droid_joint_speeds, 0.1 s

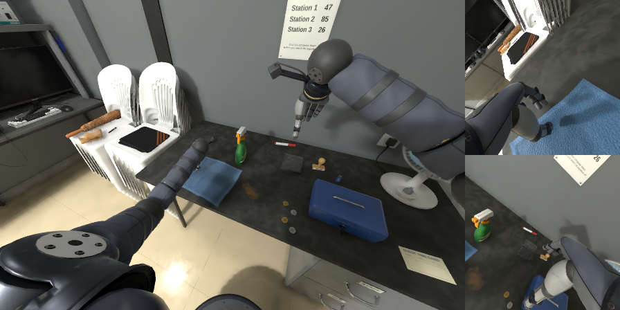R joints 96 10 -70 80 57 -97 63, 610 21 380, 0 0 -100, 100 0 0, 96, tips 15 -12 123, 21 106 124, 4 106 125, -13 107 122, -28 104 102. L joints 32 28 -12 74 -6 -93 74, 588 469 29, 0 0 -100, -24 -97 0, 33, tips 15 -22 124, 24 -70 125, 6 -71 125, -10 -40 65, -22 -39 59. Torso joints 637. Camera 127 34 636, 69 31 -66, 41 -91 0

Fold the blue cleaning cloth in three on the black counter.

[0.00, 0.00, 0.00, 0.00, 0.00, 0.00, 0.00, 0.00, 0.000, 0.000, 0.000, 0.000, 0.000, 0.000, 0.000, 0.000, 0.000, 0.000, 0.000, 0.000, 0.000, 0.000, 0.000, -0.03, -0.03, -0.01, -0.09, -0.02, 0.11, 0.04, 0.66, 0.000, 0.000, 0.000, 0.000, 0.000, 0.000, 0.000, 0.000, 0.000, 0.000, 0.000, 0.000, 0.000, 0.000, 0.000, 0.000]
